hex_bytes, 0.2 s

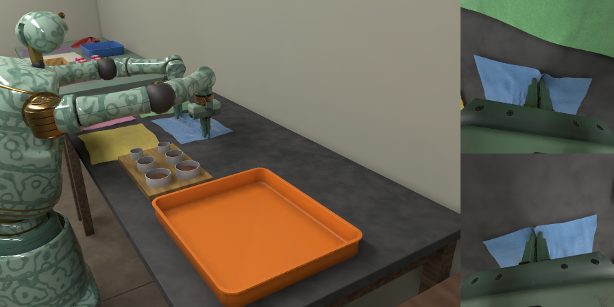R -113 592 1485, -1 100 0, -87 0 -49, 3. L -240 592 1700, -1 100 -1, 88 2 48, 2. Base. Camera 606, -2 41 91, 100 4 0

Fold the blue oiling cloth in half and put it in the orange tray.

8007FF7F3800800800F708027F97F3800800800F6F800800800
